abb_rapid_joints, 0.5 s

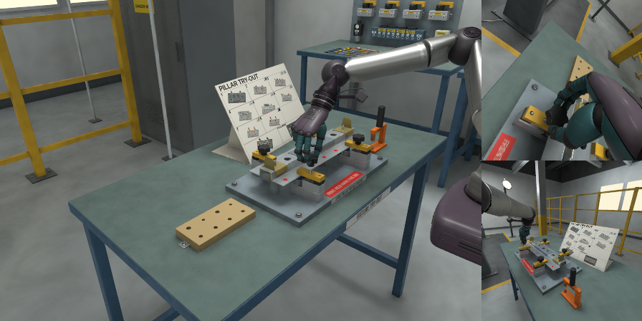R joints 49 61 85 100 -32 55 -54, 483 136 129, -1 1 -100, 3 100 1, 29, tips 15 22 124, 23 66 125, 7 66 125, -10 42 56, -22 42 51. Torso joints 686. Base. Camera -56 916 591, 65 -62 -45, -70 -71 -4
MoveAbsJ [49.4,60.6,84.8,100.1,-31.6,54.6,-53.5], vmax, fine, tool0;
g_MoveTo 28.7;
Set_thumb [15.1,22.3,124.3];
Set_index [23.4,65.8,125.5];
Set_middle [6.6,66.2,125.2];
Set_ring [-10.4,42.4,56.0];
Set_little [-21.9,41.8,51.3];
Set_torso [686.4];
Set_base [0.0,0.0,0.0];

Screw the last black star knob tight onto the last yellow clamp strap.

MoveAbsJ [49.0,61.0,84.7,99.4,-31.7,56.2,-54.7], vmax, fine, tool0;
g_MoveTo 13.8;
Set_thumb [17.8,50.8,115.5];
Set_index [21.5,50.5,120.6];
Set_middle [5.3,52.0,119.9];
Set_ring [-10.6,42.7,55.6];
Set_little [-21.2,40.9,52.1];
Set_base [0.0,-0.2,0.0];
